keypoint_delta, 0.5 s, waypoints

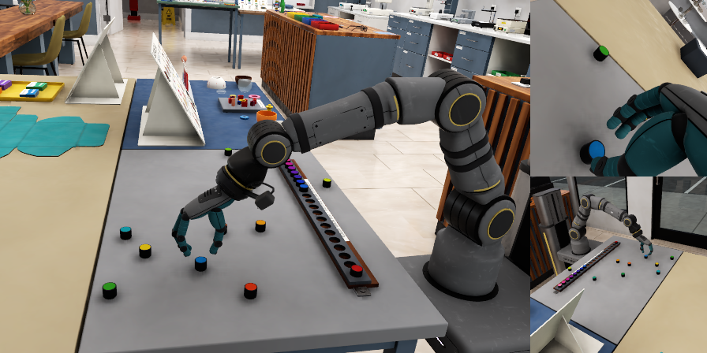R -78 437 686, 0 100 0, -100 0 -10, 30, tips 13 18 105, 20 61 106, 6 60 105. Base. Camera 1280, 3 40 92, 100 -7 0

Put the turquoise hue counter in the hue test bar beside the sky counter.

R501514500495499501504499501t500500500i500500500m500500500 B500500500
